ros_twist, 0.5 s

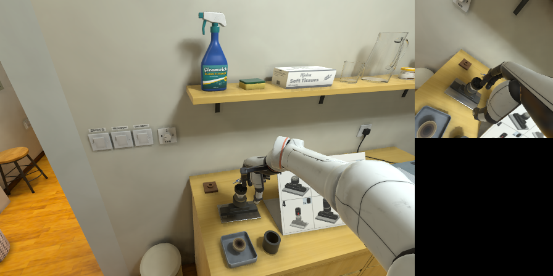R 609 120 1065, 1 -1 -100, 93 36 1, 72, tips 21 20 176, 34 113 178, 9 113 178, -14 57 94, -30 56 84. Base. Camera 30 176 1599, 86 18 -48, 20 -98 0

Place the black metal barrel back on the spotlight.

twist: {linear: {x: -0.149, y: -0.138, z: -0.058}, angular: {x: 0.00, y: 0.00, z: 0.47}}
gripper: {position: 0.072}
thumb: {thumb_x: 0.000, thumb_y: 0.000, thumb_z: 0.000}
index: {index_x: 0.000, index_y: 0.000, index_z: 0.000}
middle: {middle_x: 0.000, middle_y: 0.000, middle_z: 0.000}
ring: {ring_x: 0.000, ring_y: 0.000, ring_z: 0.000}
little: {little_x: 0.000, little_y: 0.000, little_z: 0.000}
cmd_vel: {linear: {x: 0.000, y: 0.000}, angular: {z: 0.000}}
